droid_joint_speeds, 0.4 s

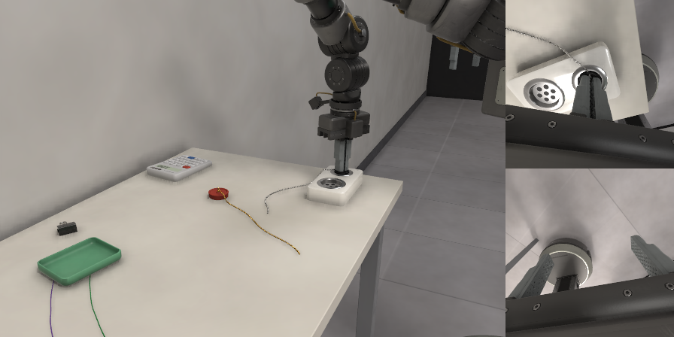R joints 115 42 -115 86 -84 19 131, 564 -386 189, 0 0 -100, 0 -100 0, 110. L joints -59 135 29 139 -49 -12 166, 342 344 47, 0 0 -100, -5 -100 0, 3. Torso joints 684. Base. Camera -415 1050 421, 80 -49 -35, -53 -85 -1

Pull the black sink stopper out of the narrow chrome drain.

[0.00, 0.00, 0.00, 0.00, 0.00, 0.00, 0.00, 0.00, 0.16, 0.00, 0.00, 0.06, -0.04, 0.11, 0.05, 1.00, 0.000, 0.000, 0.000, 0.000]
